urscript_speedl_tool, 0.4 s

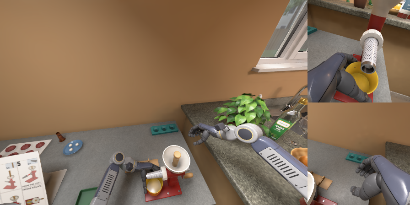R 212 464 361, -53 85 -5, -16 -5 99, 37, tips 15 21 124, 22 72 125, 4 72 125, -12 73 122, -27 74 110. L 1 664 235, 47 68 -57, -78 1 -63, 91, tips 14 11 123, 21 -96 125, 4 -94 126, -13 -91 121, -26 -83 111. Base. Camera 723, 0 54 84, 100 0 0

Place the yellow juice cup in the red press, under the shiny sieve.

speedl(in_tool([0.000, 0.001, 0.001, 0.00, 0.00, 0.00]), a=5) # right
rq_move(158) # right
set_thumb([0.000, 0.000, 0.000]) # right
set_index([0.000, 0.000, 0.000]) # right
set_middle([0.000, 0.000, 0.000]) # right
set_ring([0.000, 0.000, 0.000]) # right
set_little([0.000, 0.000, 0.000]) # right
speedl(in_tool([-0.006, 0.000, 0.004, 0.00, 0.00, 0.00]), a=5) # left
rq_move(53) # left
set_thumb([0.000, 0.021, -0.005]) # left
set_index([0.001, -0.017, 0.000]) # left
set_middle([0.000, -0.009, 0.001]) # left
set_ring([0.000, 0.000, 0.000]) # left
set_little([0.002, 0.004, 0.001]) # left
set_base([0.000, 0.000, 0.000])
